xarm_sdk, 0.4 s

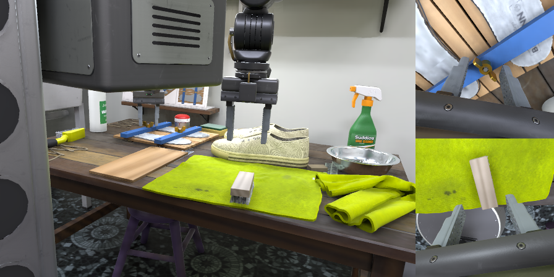R 367 -68 134, 0 0 -100, 43 -90 0, 60. L 582 499 49, -1 0 -100, -80 60 1, 46. Base. Camera -210 -432 291, 75 61 -24, 64 -77 4
right.set_servo_cartesian([367.1, -68.3, 134.3, 180.0, -0.3, 25.7])
right.set_gripper_position(463)
left.set_servo_cartesian([582.4, 498.6, 49.2, 179.5, -0.1, -126.9])
left.set_gripper_position(353)
base.move(0.0, 0.0, 0.0)

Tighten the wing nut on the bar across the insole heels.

right.set_servo_cartesian([366.8, -68.4, 134.3, 180.0, -0.3, 25.7])
left.set_servo_cartesian([581.6, 499.8, 48.6, 179.5, 0.0, -127.0])
left.set_gripper_position(44)
base.move(0.1, 0.0, 0.0)
